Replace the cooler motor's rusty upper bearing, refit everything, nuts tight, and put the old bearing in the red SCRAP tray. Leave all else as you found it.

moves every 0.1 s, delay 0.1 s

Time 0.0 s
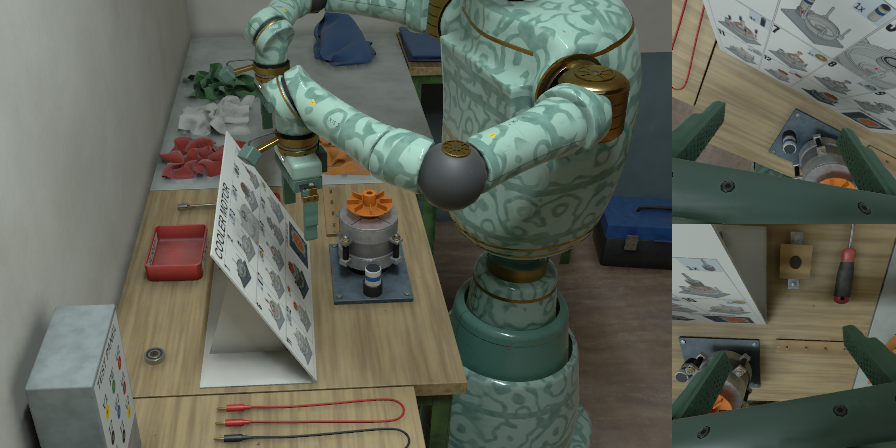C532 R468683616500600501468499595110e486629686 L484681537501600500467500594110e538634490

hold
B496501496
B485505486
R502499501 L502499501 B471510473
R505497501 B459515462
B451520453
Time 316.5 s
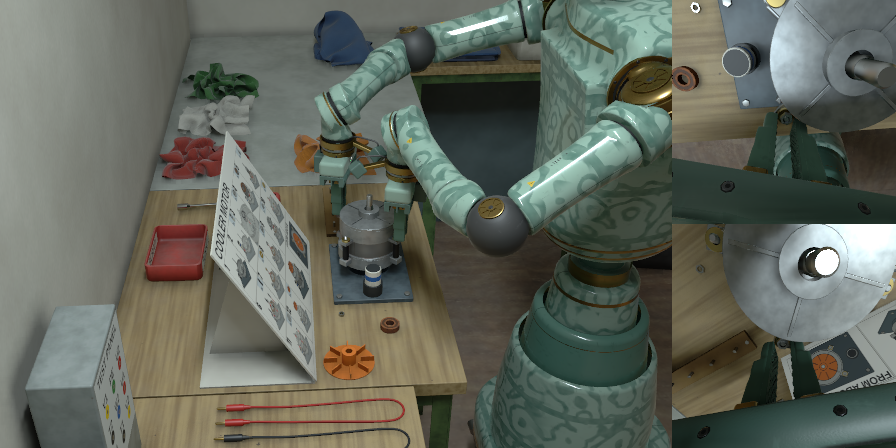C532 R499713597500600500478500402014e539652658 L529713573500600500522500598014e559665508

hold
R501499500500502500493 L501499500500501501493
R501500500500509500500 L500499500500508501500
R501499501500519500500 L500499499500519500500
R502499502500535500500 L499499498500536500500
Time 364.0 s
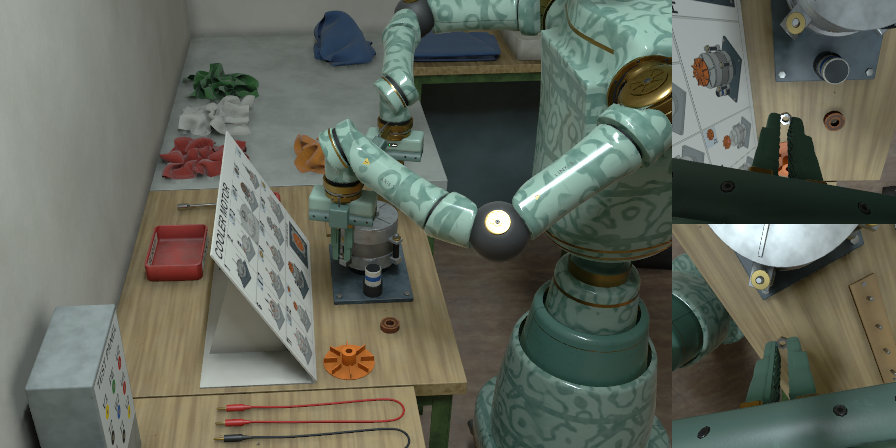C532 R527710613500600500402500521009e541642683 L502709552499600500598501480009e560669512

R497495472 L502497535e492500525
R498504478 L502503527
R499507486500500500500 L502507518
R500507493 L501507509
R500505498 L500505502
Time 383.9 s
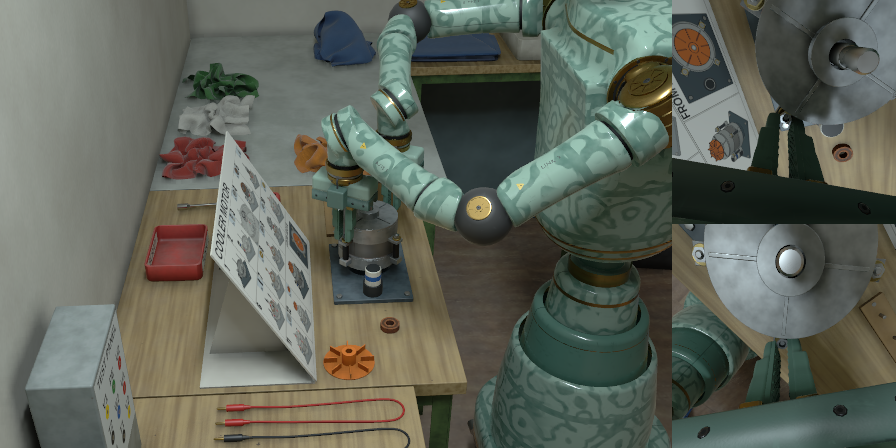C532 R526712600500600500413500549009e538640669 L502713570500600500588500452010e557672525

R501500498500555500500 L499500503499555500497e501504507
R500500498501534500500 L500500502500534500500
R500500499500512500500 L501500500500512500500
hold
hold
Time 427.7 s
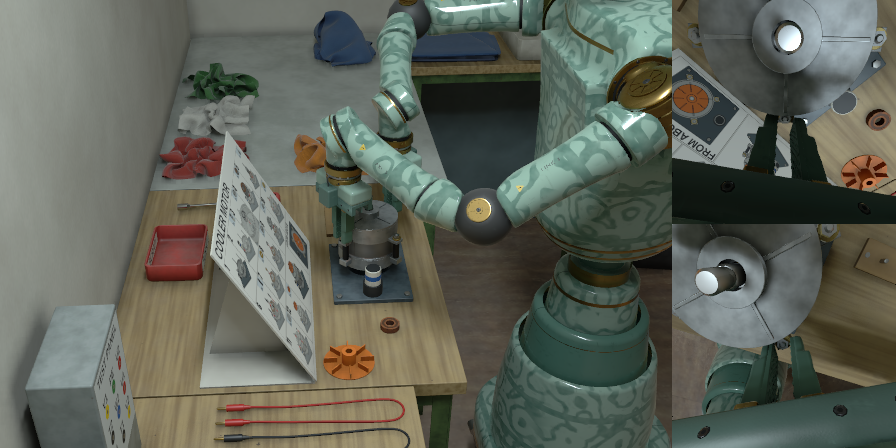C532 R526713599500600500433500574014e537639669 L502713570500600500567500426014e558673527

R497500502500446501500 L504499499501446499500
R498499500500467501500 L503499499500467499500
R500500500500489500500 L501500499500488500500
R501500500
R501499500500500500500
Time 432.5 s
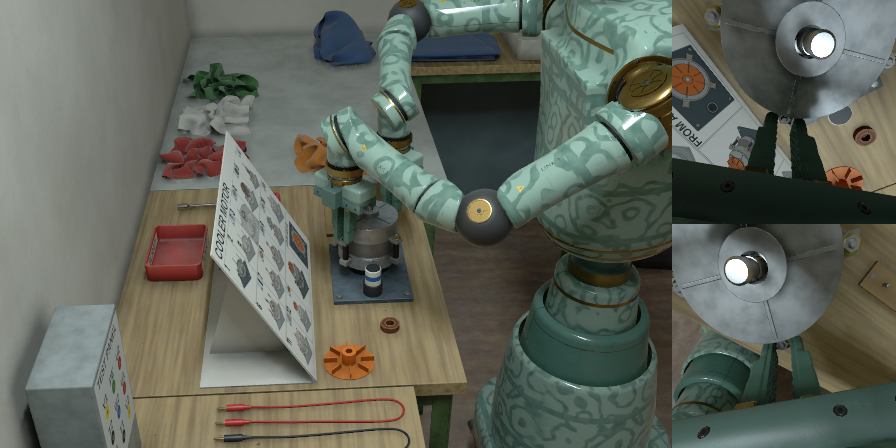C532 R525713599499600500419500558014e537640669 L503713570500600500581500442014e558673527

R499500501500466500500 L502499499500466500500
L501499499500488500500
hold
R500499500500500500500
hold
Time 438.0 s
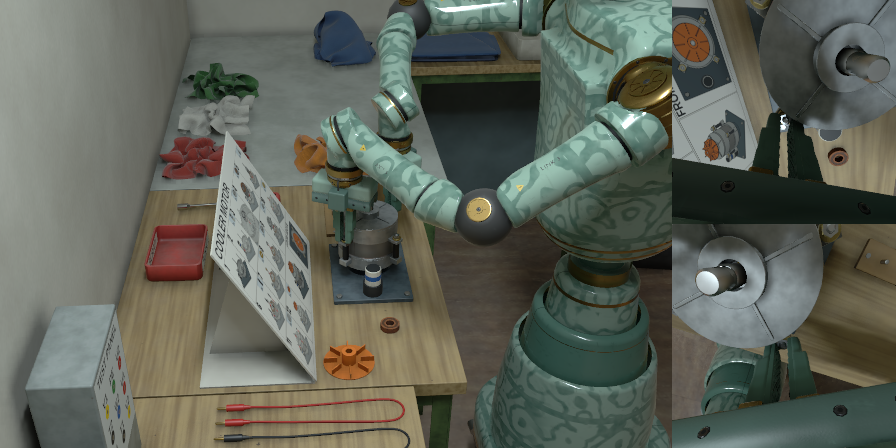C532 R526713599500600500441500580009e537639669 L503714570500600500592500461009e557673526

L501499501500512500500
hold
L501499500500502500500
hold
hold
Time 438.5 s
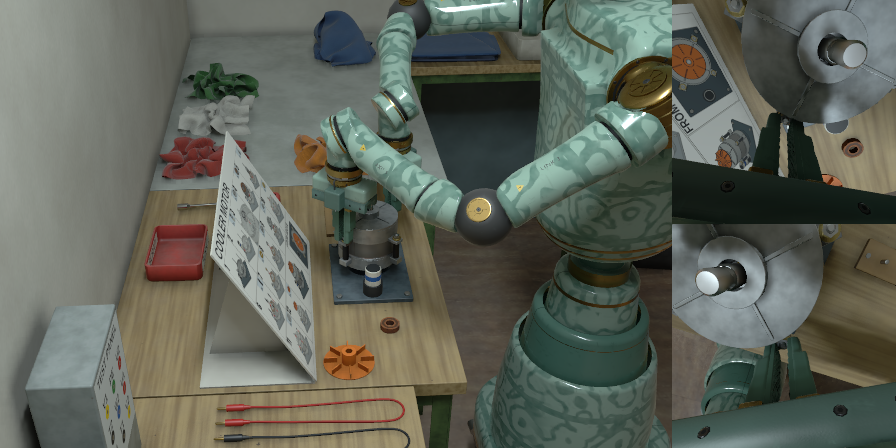C532 R526713599500600500441500580009e537639669 L502714570500600500586500448009e557673526

R500500500500501500510 L501499500500501500510
R500500500500501500507 L501499500500501500507
hold
hold
R501497500 L501497500
R501492500 L501489500
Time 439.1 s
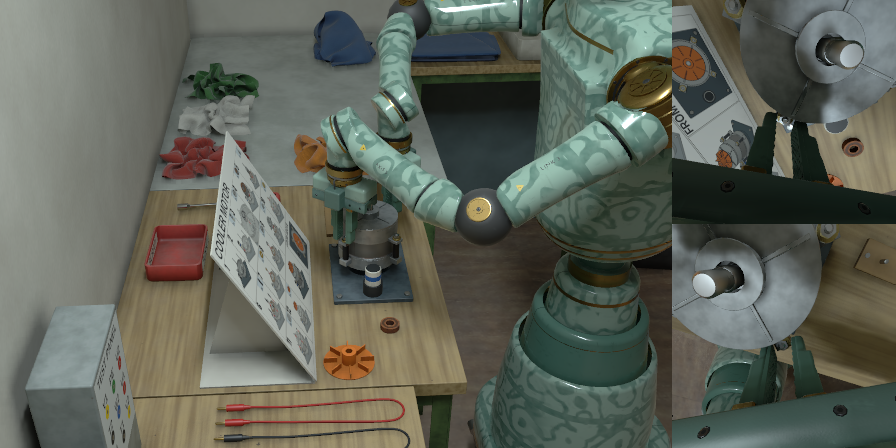C532 R526713599500600500441500581016e537639669 L503714570500600500585500447016e557673526

R501486500 L501482496500497500500
R501481501500499500500 L501480486500491500500
R500476503500498500500 L502484473500484500500
R501473508500495500500 L502491460501476499500
R501472514500492500500 L503498451501470499500
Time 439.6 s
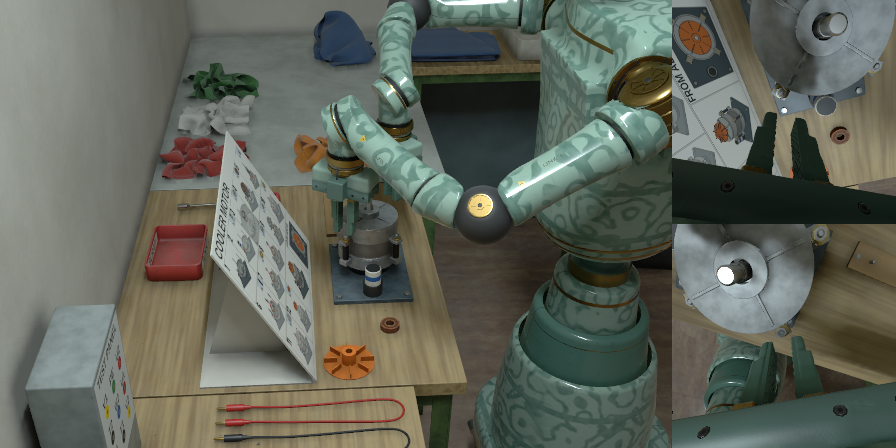C532 R526705600500600500440500580016e537633670 L503706564500600500591500459016e556668519

R501475520500488500500 L503500449500468500500e514498465
R500481526501485500500 L502500450500469500500e515498469
R500489531501483500500 L502500450500469499500e515495470
R500494532500481500500 L502501449500469499500e516494471
R500497533500481500500 L503504450500469500500e517496474
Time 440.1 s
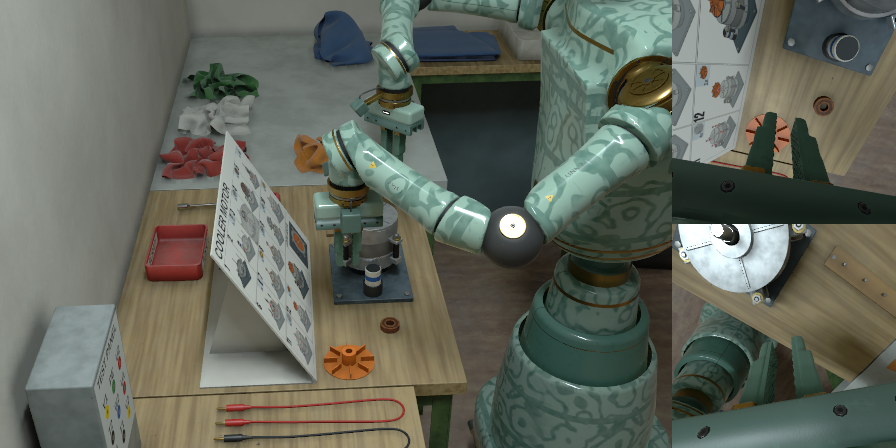C532 R526693612500600500423500563016e540627683 L504705536500600500598500518016e564666500

R501499532500481500500 L502511455500472500500e517501480
R501500531500482500500 L502523465500479500500
R500500528501484500500 L501531477500486500500
R500500523501487500500 L500530489499493500500
R501500517500490500500 L500525497
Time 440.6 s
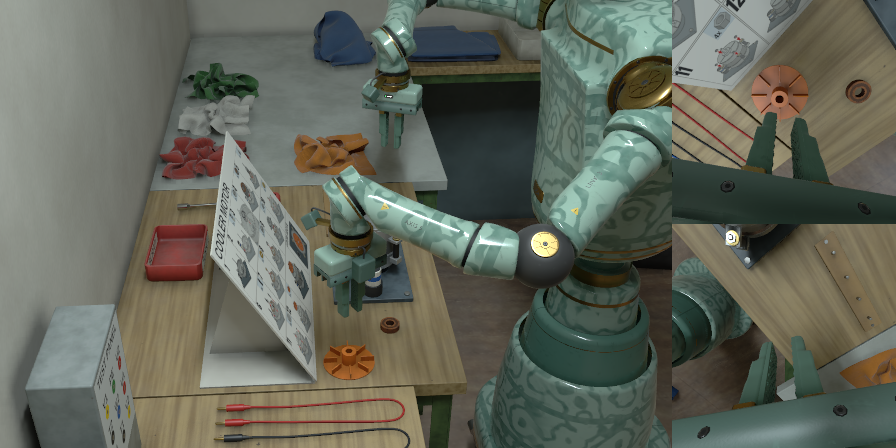C532 R526692629500600500405500533016e547630699 L505715515501600501580499560016e572668491

R501500512500493500500 L501518500
R500500507501496500500 L501510500500500501500
R500500503
L500500500
hold
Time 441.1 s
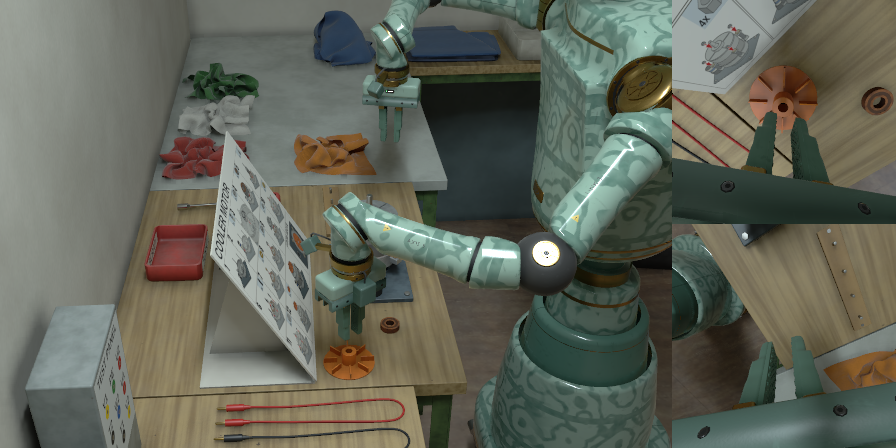C532 R526693635500600500402500521016e550632703 L505723514500600500579500562016e574672492

hold
L500500500500500500524
hold
hold
hold
L501501500
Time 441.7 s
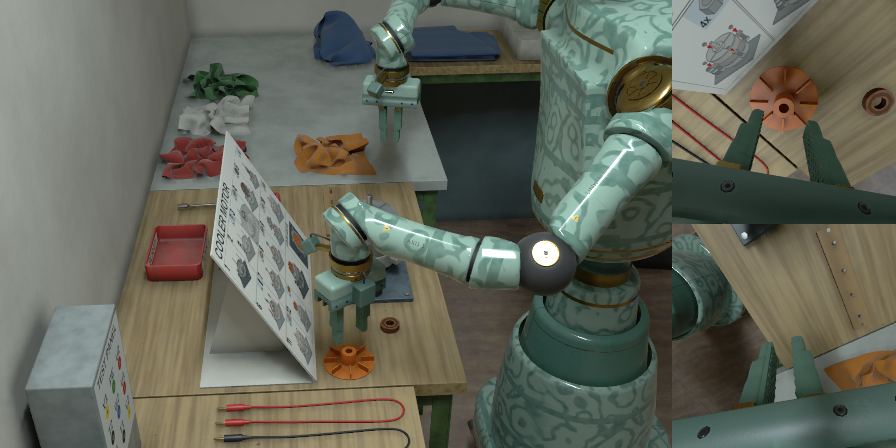C532 R526693635500600500402500521016e550631703 L505724514500600500579500562040e574672493

L500506500
L500512500
L500517501
L500520500
L500517500
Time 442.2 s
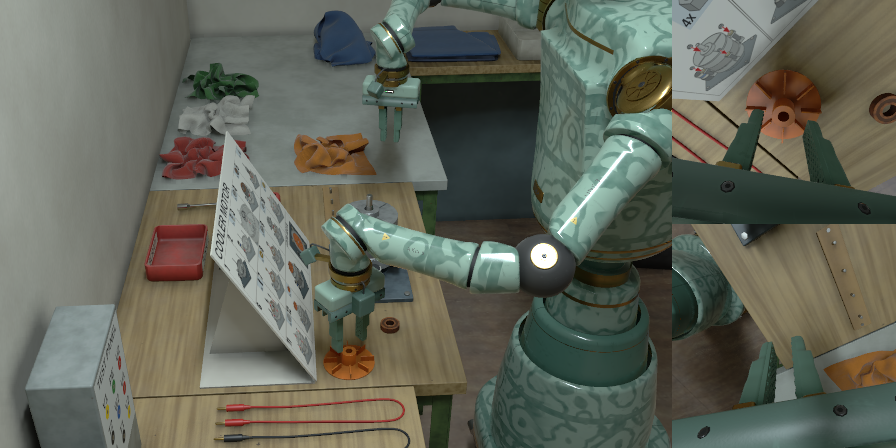C532 R526693635500600500402500521016e550631703 L505730514500600500579500562040e574674494

L500513500
L501508500
L501504500
hold
hold
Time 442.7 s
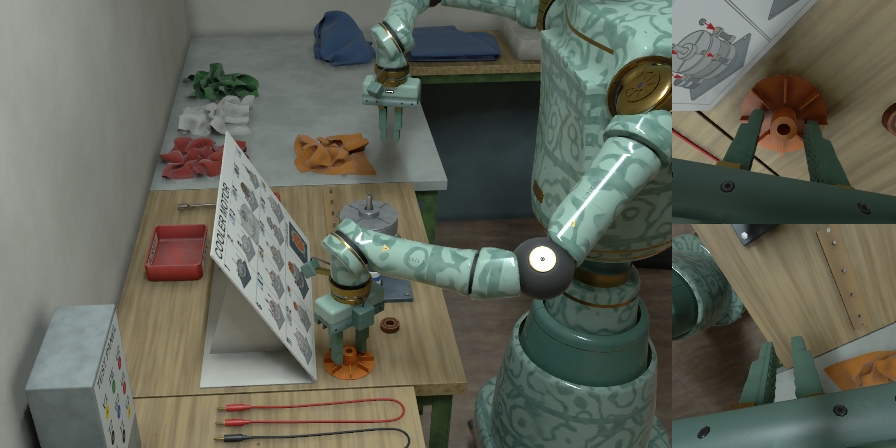C532 R526693635500600500402500521016e550631703 L505735514500600500579500562040e574676496

L500499500500500500460
hold
hold
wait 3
L501494500
L501488500
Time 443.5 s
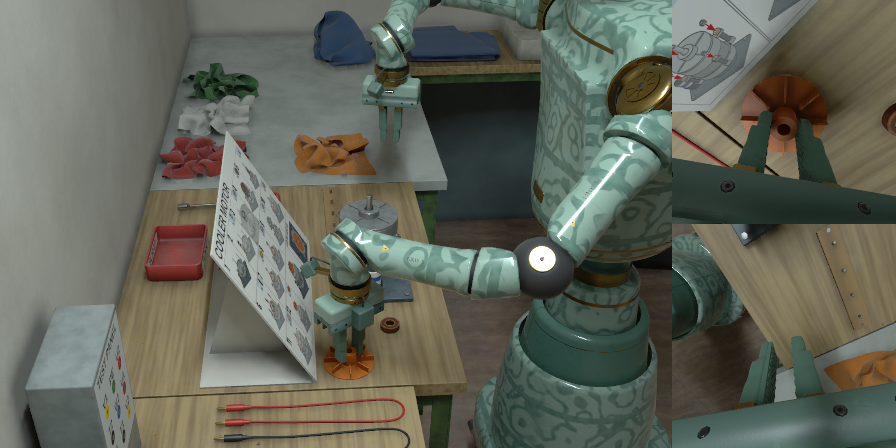C532 R526693635500600500402500521016e550631703 L505735514500600500579500562025e574676496

L501479500
L501472500
L500463500
L501456501
L502452505
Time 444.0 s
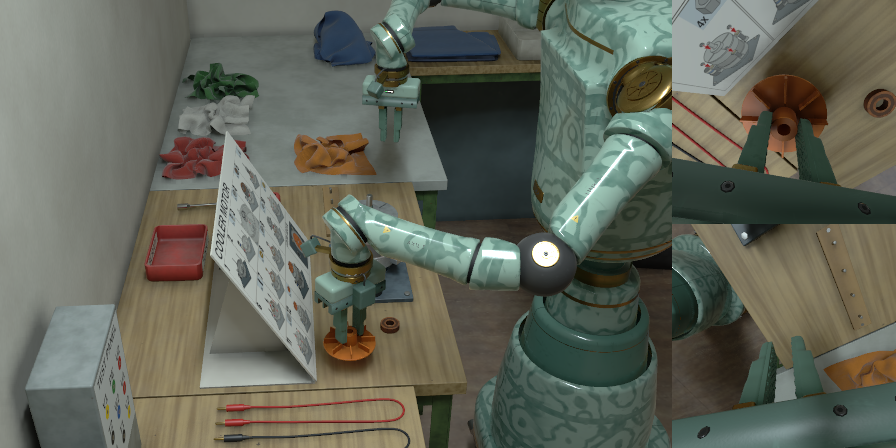C532 R526693635500600500402500521016e550631703 L505722514500600500579500562025e574671492

L502451510
L503455519
L505460529
L506470539
L507480545e483489515
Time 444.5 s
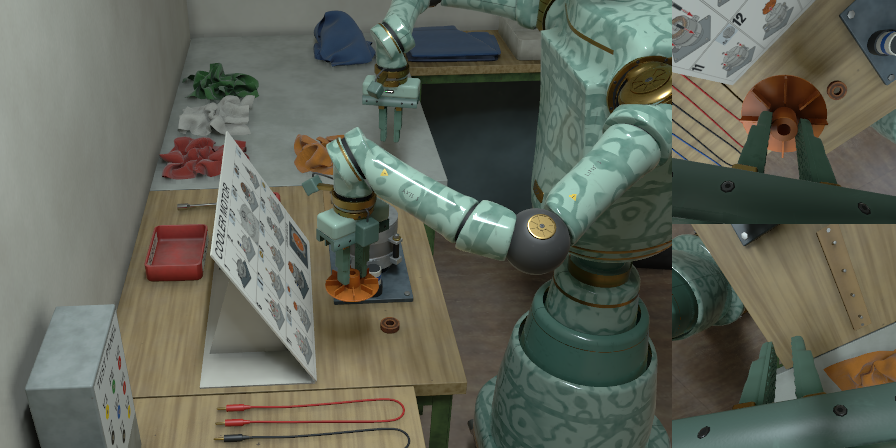C532 R526693635500600500402500521016e550631703 L506697522499600500579501561025e568659489

L507489548501500499500
L507495551
L507498551
L507499551
L507499551e484500530
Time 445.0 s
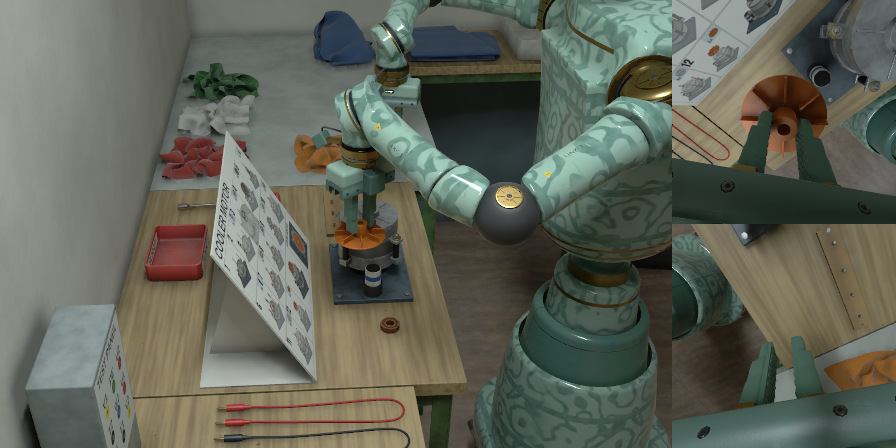C532 R526693635500600500402500521016e550631703 L509691549500600500579500562025e559654500

L507499549e485501532
L506499546e487499531
L506500542e489498530
L505500535e492499526
L504499527e494499520
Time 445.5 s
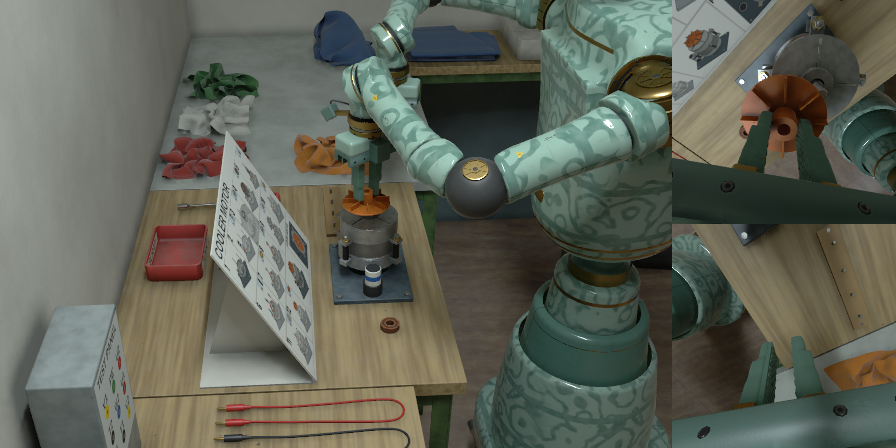C532 R526693635500600500402500521016e550631703 L513691575500600500579500562025e551653517

L503499518e496500513
L502499510
L501499505
hold
hold
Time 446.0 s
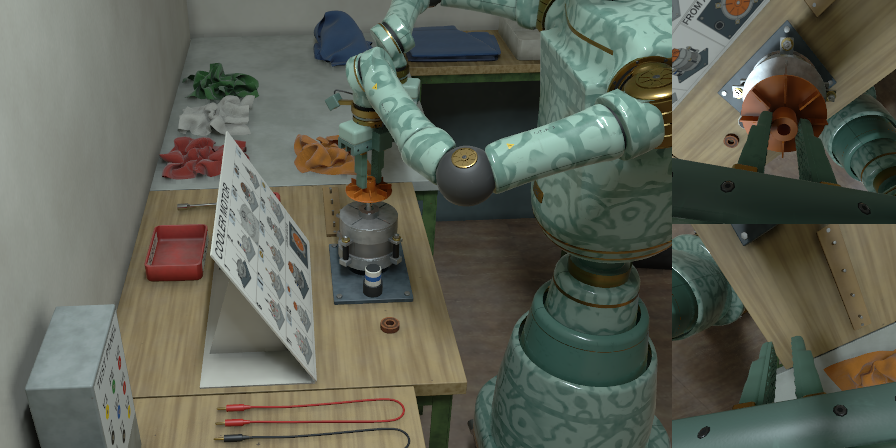C532 R526693635500600500402500521016e550632703 L514691585500600500579500561025e549653524

hold
L502501499
L502502498
L502504499
L501504500
L500505500
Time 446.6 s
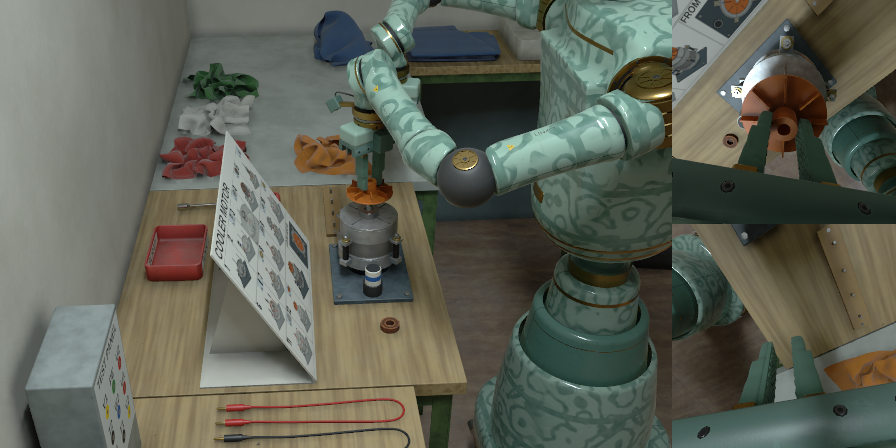C532 R526693635500600500402500521016e550632703 L514692584500600500579500562025e549654523

L500505500
L501506500
L501507500
L501507500
L500508500
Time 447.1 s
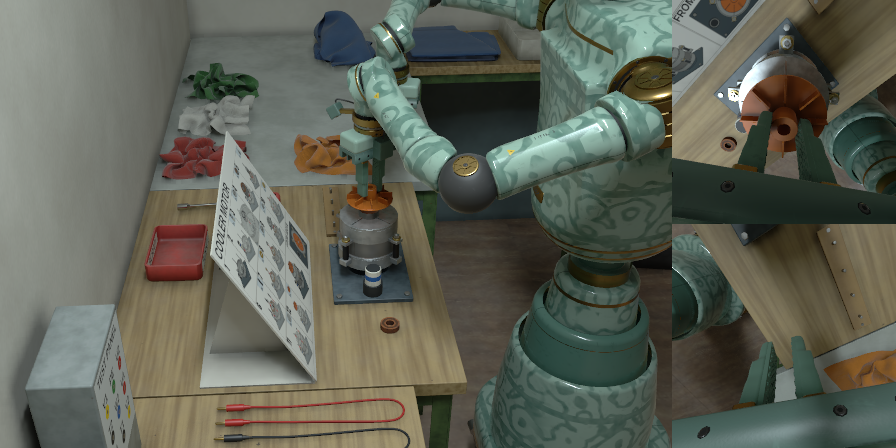C532 R526693635500600500402500521016e550632703 L514696584500600500579500562025e550656524

L500510500
L501511500
L501511500
L501514500
hold
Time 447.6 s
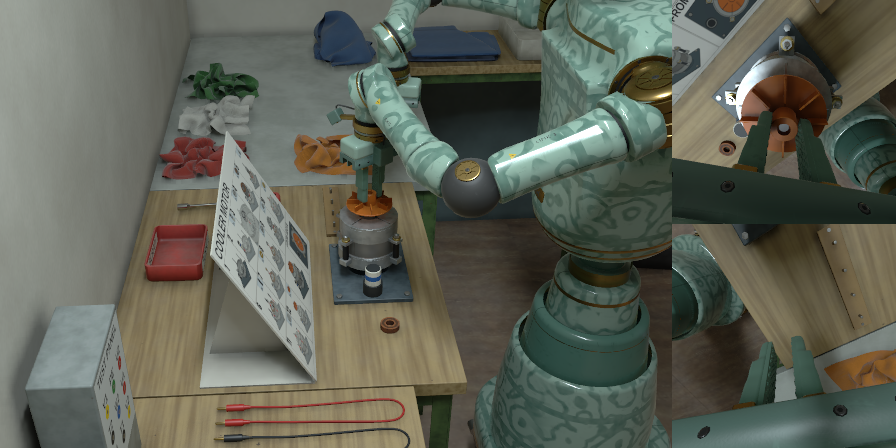C532 R526692635500600500402500521016e550631703 L514699584499600500579500561025e551658524

L501514499
hold
hold
L500508499
L501504499
R499499500 L501500499
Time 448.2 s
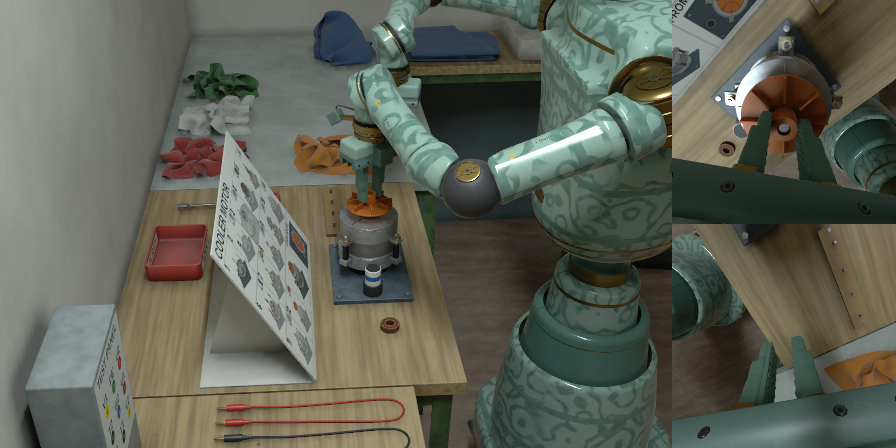C532 R526693635500600500402500521016e550632703 L514699584500600501579500561025e551659524

L501498499e501500502
L501497500
hold
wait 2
L501499500
hold
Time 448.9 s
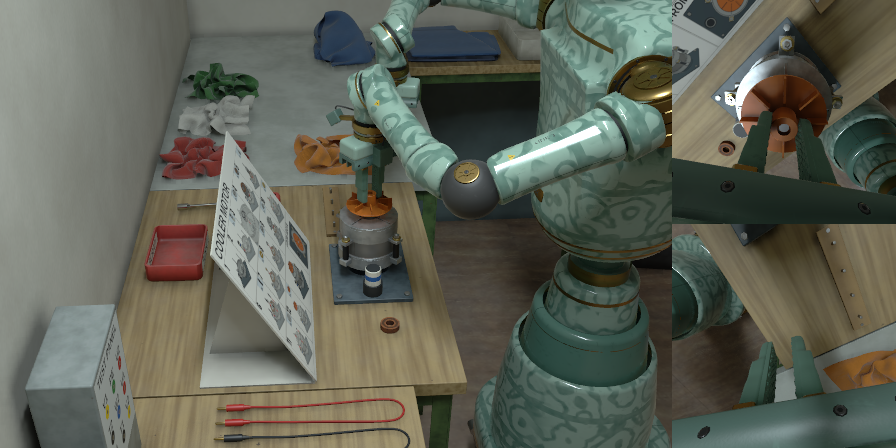C532 R526693635500600500402500521016e550631703 L514699584500600500579500561024e551659524

hold
L501499500500500500500
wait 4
L500499500500500500515
hold
L501500500
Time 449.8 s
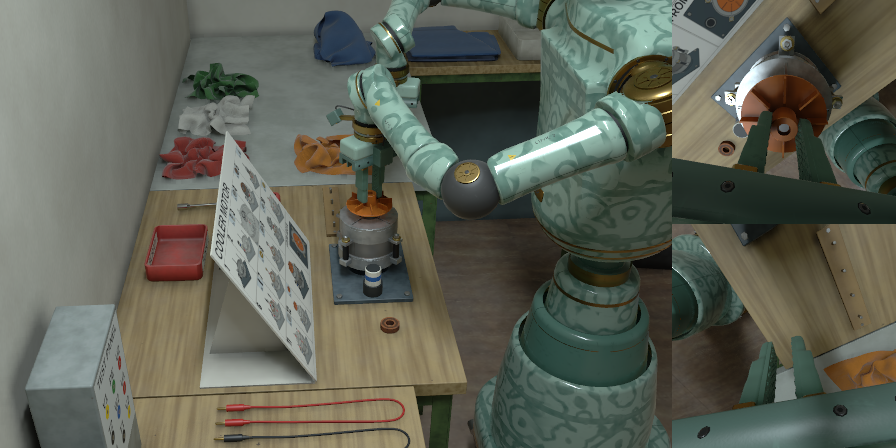C532 R526693635500600500402500521016e550631703 L514699584500600501579500561036e551659524

hold
L501498500
L501490499
L501482497499499500500
L502478490499496500500
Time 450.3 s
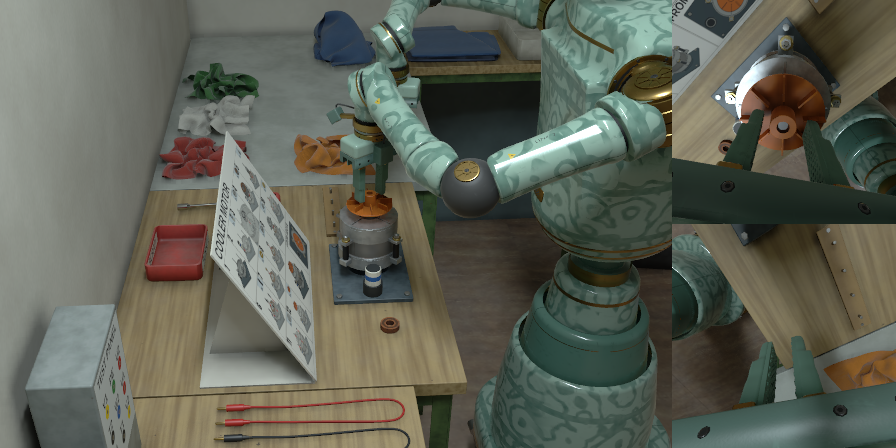C532 R526693635500600500402500521016e550631703 L514697584500600501579500561039e551658524

L504479481500493500500
L507487467501488500500
L509496457500484499500e513496460
L510500452500482499500e517498459
L510502452500482499500e520498459
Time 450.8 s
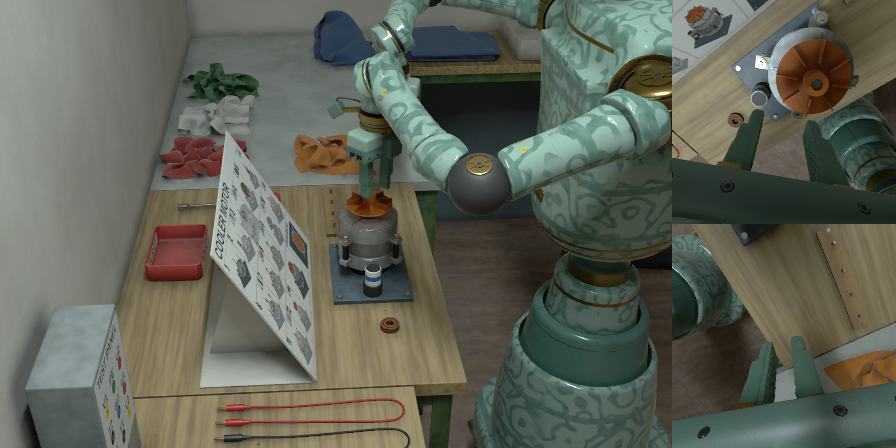C532 R526693635500600500402500521016e550631703 L517689570500600500567500575039e553650510

L510507454500482499500e523501461
L509513456500483500500e525506466
L508523461500485500500e526513472
L507532468500488499500e524519480
L505539476500491500500
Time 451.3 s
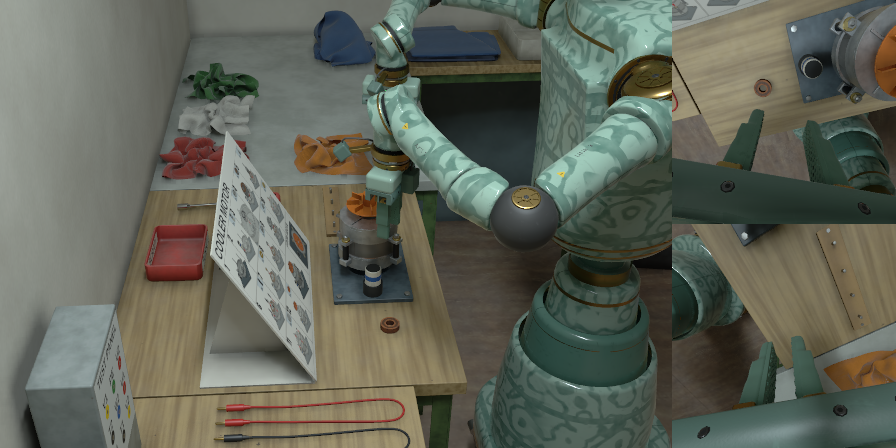C532 R526693635500600500402500521016e550631703 L522695546500600500539500592039e566653490

L503543484500494500500
L502543490500496500500
L501540495
L500534498
L500526500
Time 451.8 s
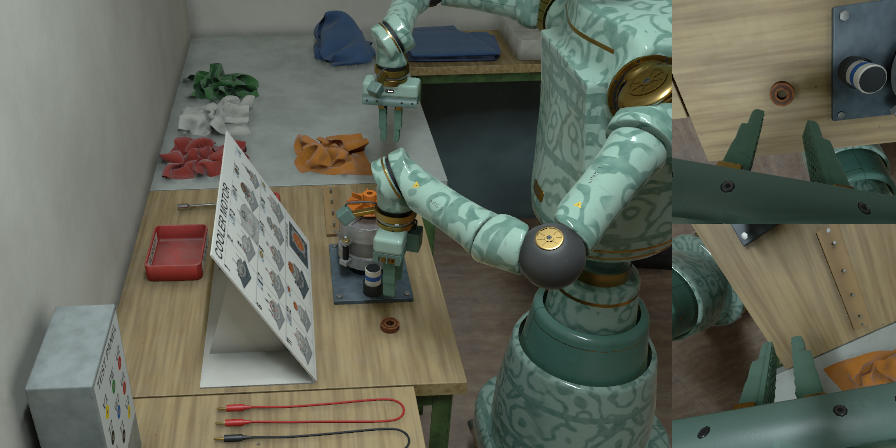C532 R526693635500600500402500521016e550631703 L523718537501600501528499596039e575666487

L501517501
L501511500
hold
hold
L500500500500500501508
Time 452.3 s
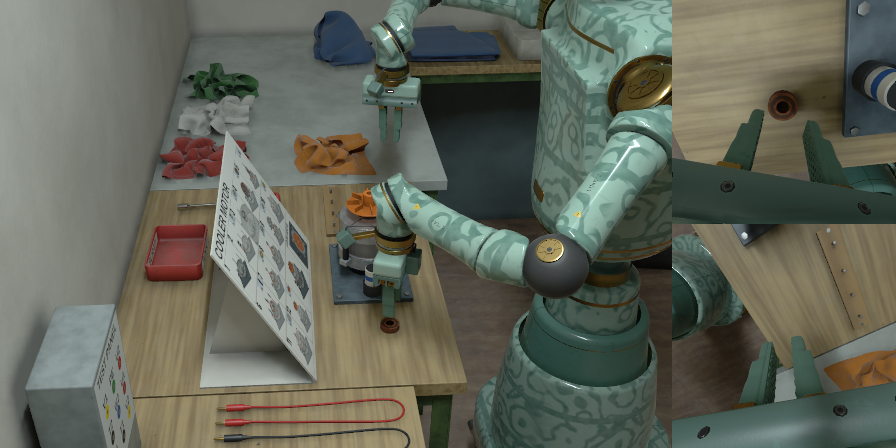C532 R526693635500600500402500521016e550631703 L523727537500600500529499596039e577670488

L500505500
L500510499
L499515499
L499518499
L500517499
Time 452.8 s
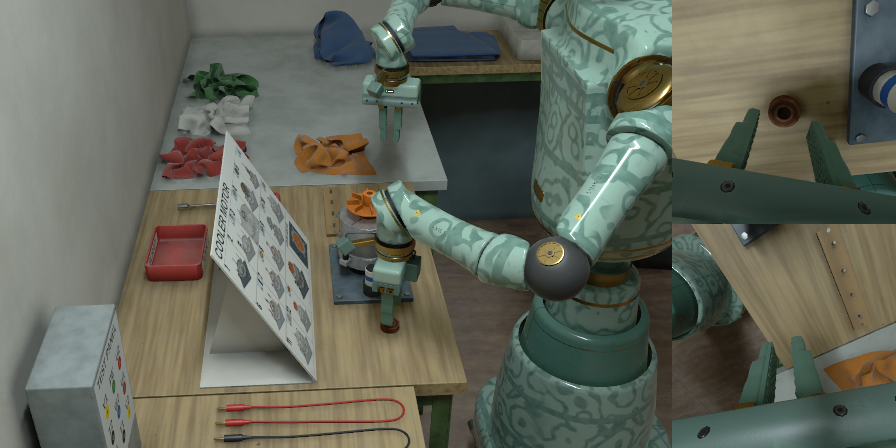C532 R526693635500600500402500521016e550631703 L523732537500600500529500596047e578672489

L500513500
L500509500
L500505501
L500502500
hold
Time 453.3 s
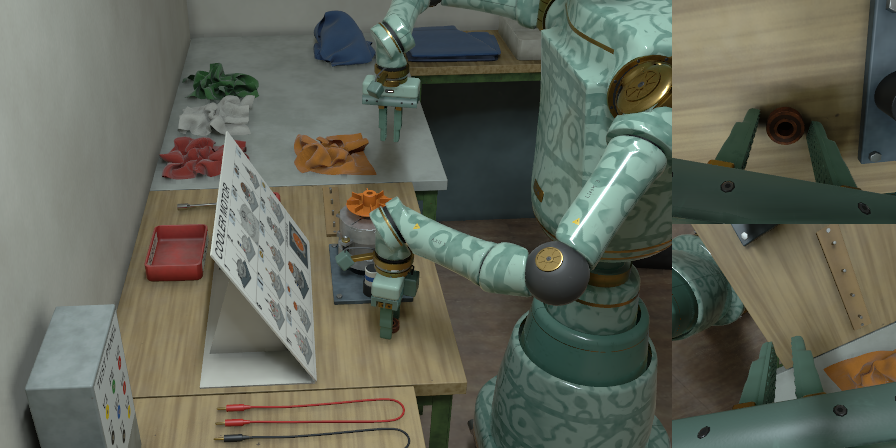C532 R526693635500600500402500521016e550631703 L523739537500600500528500596047e578675491

hold
hold
L501500500500500500460
L501500500500500500460
L500499501500500500464
hold
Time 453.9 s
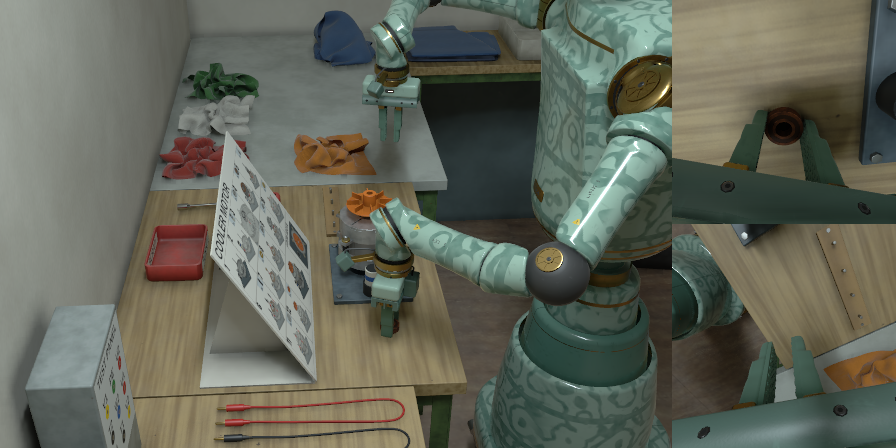C532 R526693635500600500402500521016e550631703 L523739536500600500528500596033e579675491

L500500500
hold
hold
L501493500e501500500
L501485500
L501477500
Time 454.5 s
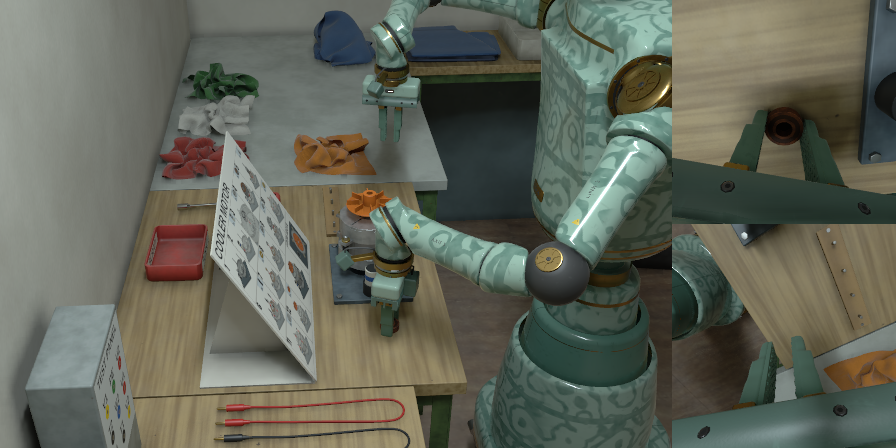C532 R526693635500600500402500521016e550631703 L523738536500600500529500596033e579675491

L501470500
L501461500
L501454500
L501451500
L501450499499499499500
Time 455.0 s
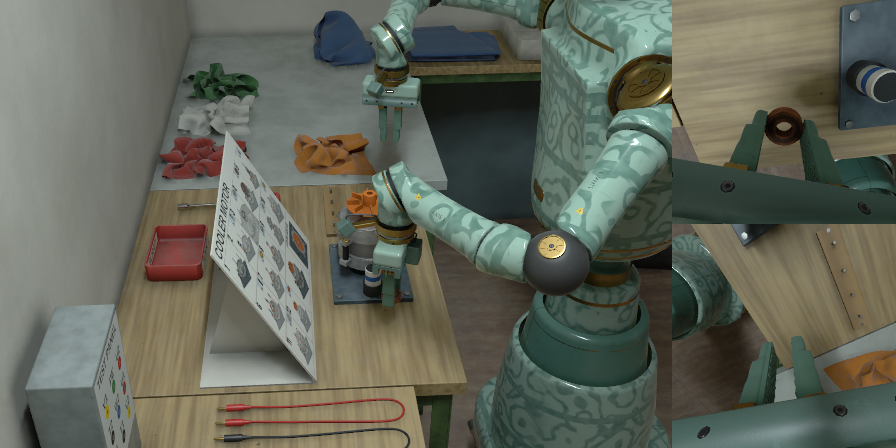C532 R526693635500600500402500521016e550631703 L523719537499600500529500596033e576667487

L500448500
L501449500
L502449498500499499500
L504449495500497499500e495468494
L507450490500494499500
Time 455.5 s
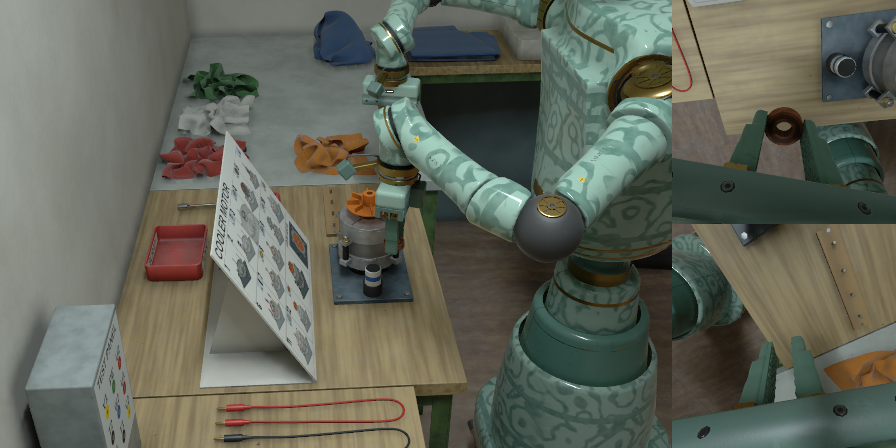C532 R526693635500600500402500521016e550631703 L523691536499600500527500596033e570649483

L510453485500490499500
L515458478500485500500
L519464472500481500500
L523471466500477499500
L526479462500475499500
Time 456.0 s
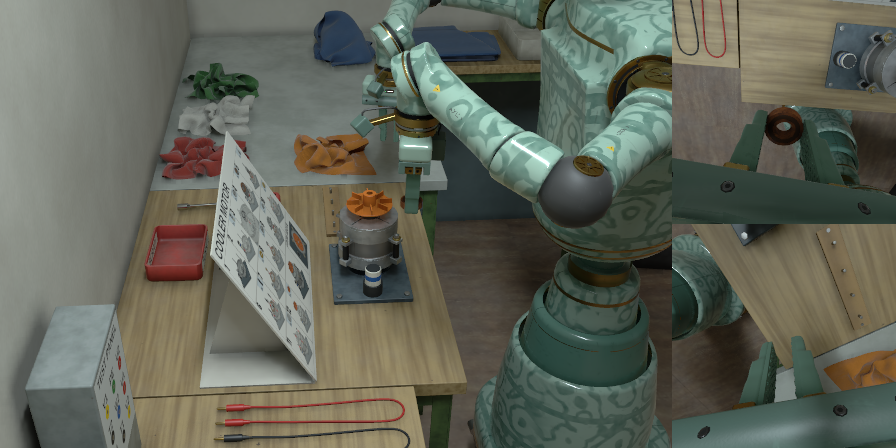C532 R526693635500600500402500521016e550631703 L530667526499600500505500600033e577631475

L527487459500473499500
L528493457500472499500
L528497457500472500500
L528499457500472500500
L528500457500471499500
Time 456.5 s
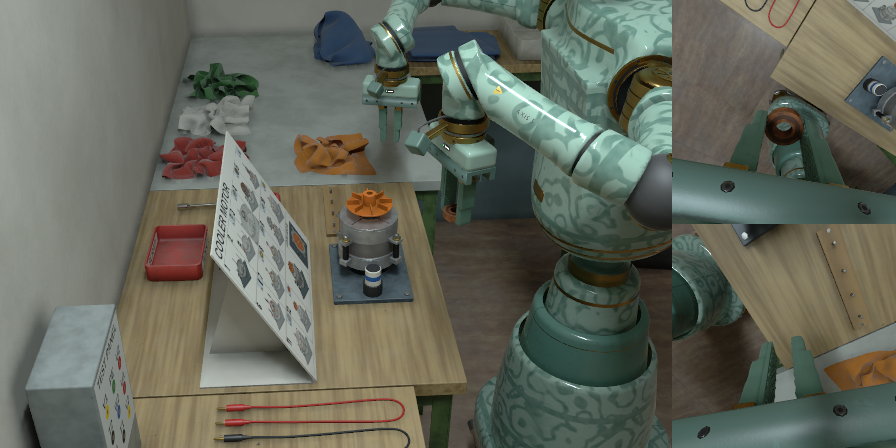C532 R526693635500600500402500521016e550631703 L544660504499600500456500590033e601626463

L528500457500471499500
L528500457500472500500
L528499458500472500500
L526499461500474499500
L522500466499478499500
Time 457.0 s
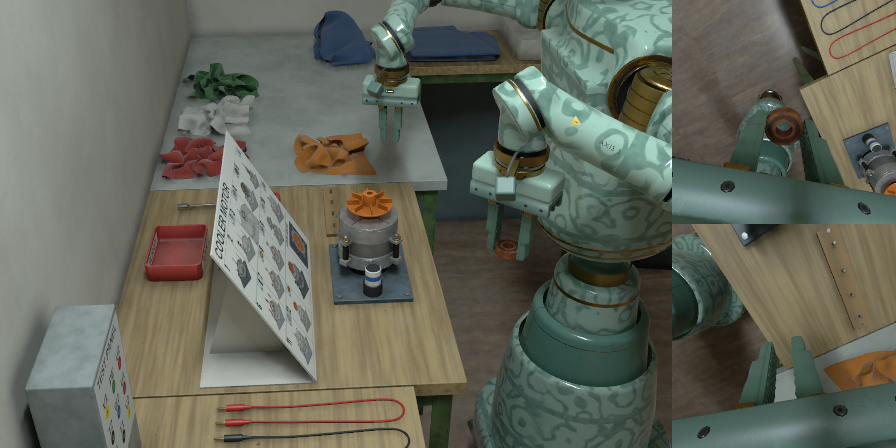C532 R526693635500600500402500521016e550631703 L560660480499600500416499554033e625629460

L517500474499483500500
L512500481500487500500
L507500489500493500500
hold
hold
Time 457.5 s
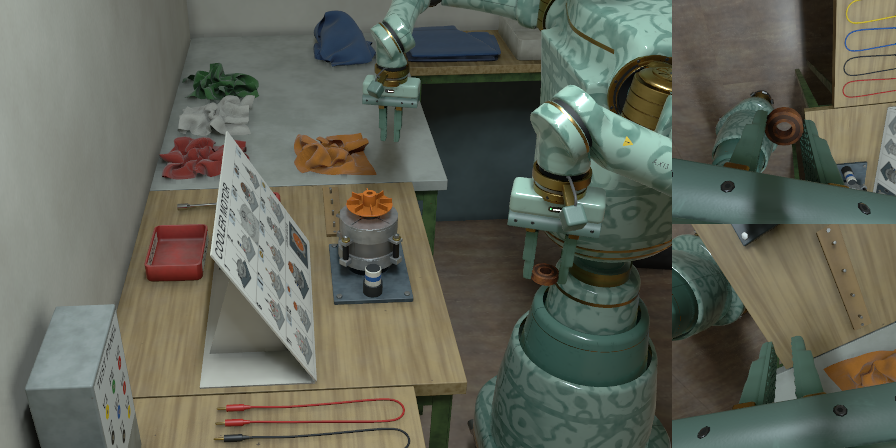C532 R526693635500600500402500521016e550631703 L568660467500600500404500528033e636631461

hold
hold
hold
B500501496
B501503490
B501505482
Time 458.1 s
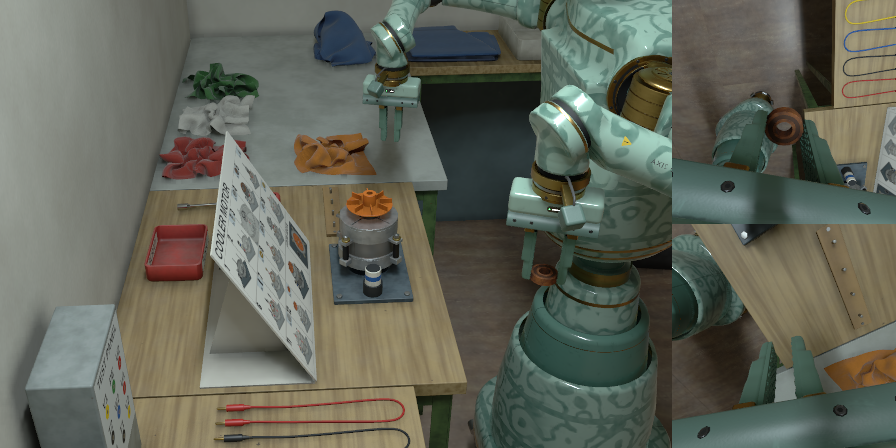C532 R526693636500600500402500522016e551631703 L567660468500600500404500529033e635631461

B502507475
B503509468
B503511461
B503513455
B504515449
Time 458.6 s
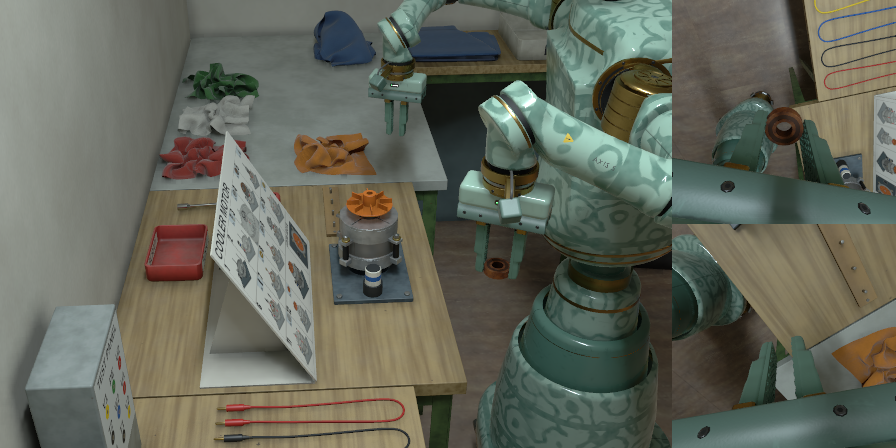C532 R530693644500600500406500534016e561631708 L550661472500600500408500540033e619631457

B505516444
B505518438
B505519433
B506520429
B507521427
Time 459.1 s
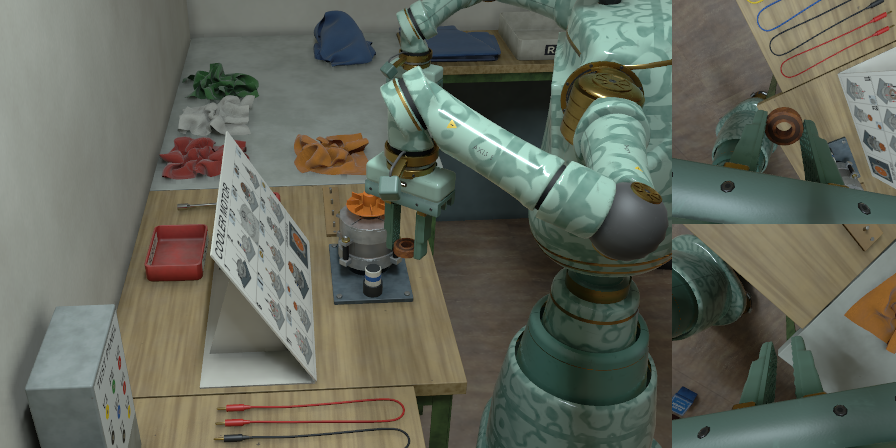C532 R541693657500600500416500555016e585631712 L520661486500600500420500560033e585631455

B507522424
B507522421
B507522420
B507523418
B507524417
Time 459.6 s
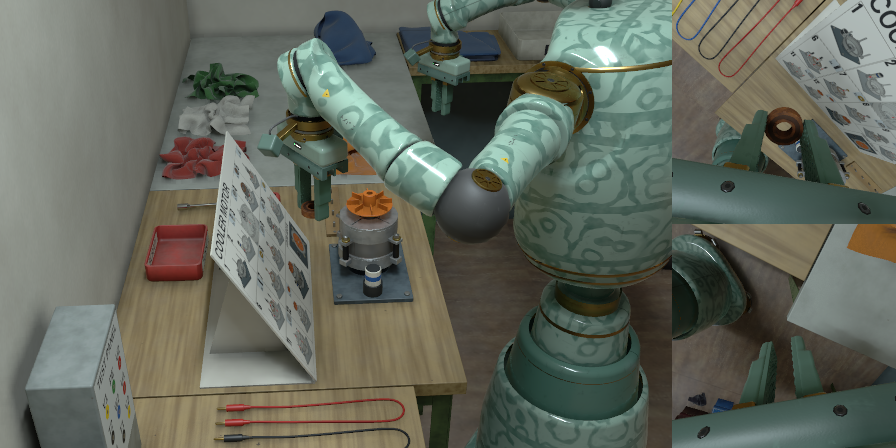C532 R558693671500600500436500577016e616631710 L487660513500600500442500581033e541631464

B507523418
B507522420
B507522422
B507522424
B506521426
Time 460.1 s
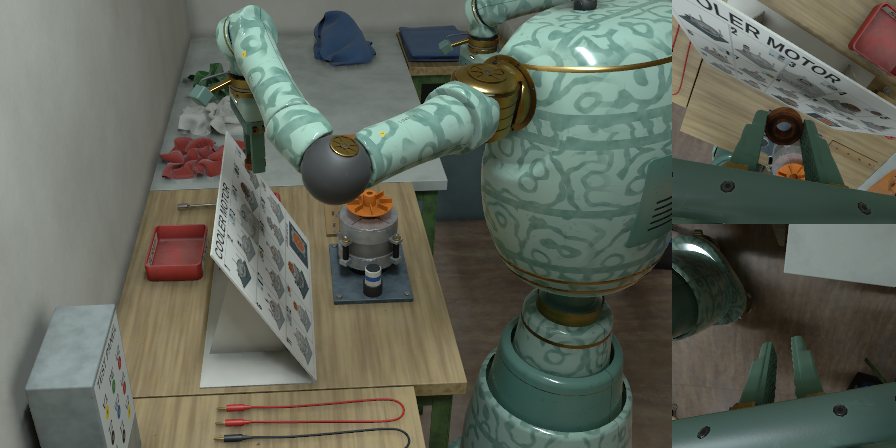C532 R580693678500600500463500593016e647631698 L464660550500600500470500595033e499631488

B506520430
B506519435
B505517439
B504516444
B504514450
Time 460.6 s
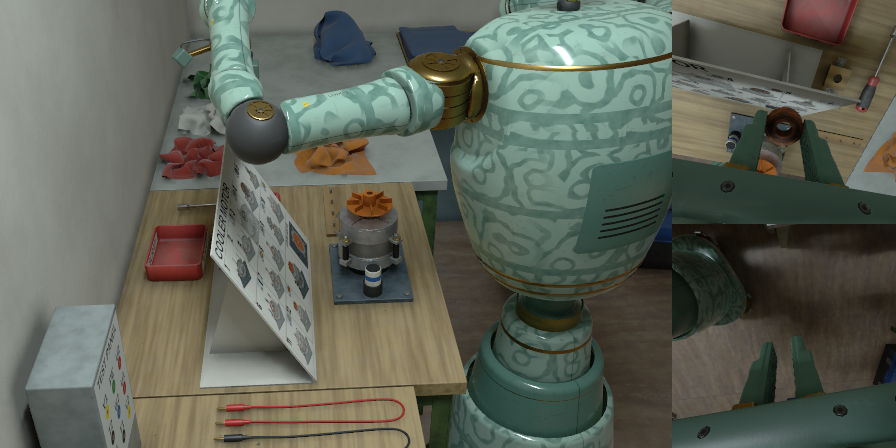C532 R599693679500600500488500599016e670631680 L453661585500600500495500600033e471631517

B504512456
B503511462
B502509469
B502507476
B501505483
